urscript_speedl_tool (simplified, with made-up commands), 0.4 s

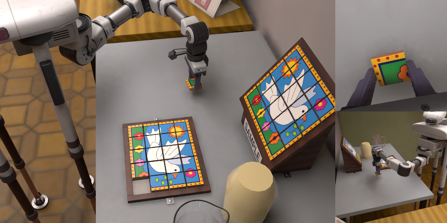R 97 898 999, 0 100 2, -27 -2 96, 50. Base. Camera 960, 0 73 68, 100 1 0

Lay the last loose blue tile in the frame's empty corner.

speedl(in_tool([0.170, -0.215, -0.020, -0.06, -0.01, 0.07]), a=5)
rq_move(148)
set_base([0.000, 0.000, 0.000])
